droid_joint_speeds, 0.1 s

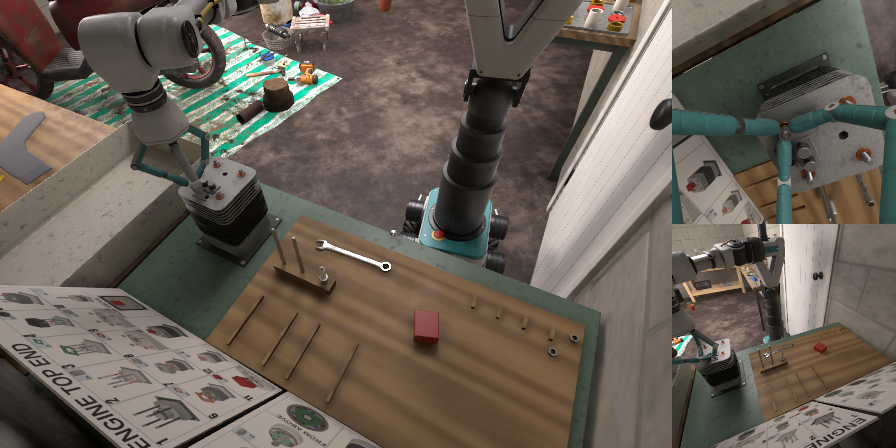R joints 72 76 -62 99 86 -98 -93, 524 -535 149, 0 0 -100, -42 91 0, 12, tips 0 -11 167, 12 6 168, -11 7 167. Torso joints 317. Base. Camera 905 -74 662, -57 -25 -78, -32 94 -7

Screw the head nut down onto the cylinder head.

[-0.06, 0.00, 0.09, 0.00, 0.00, -0.02, 1.81, 1.00, 0.000, 0.036, -0.027, -0.048, -0.029, -0.033, 0.043, -0.025, -0.030, 0.000, 0.000, 0.000, 0.00]
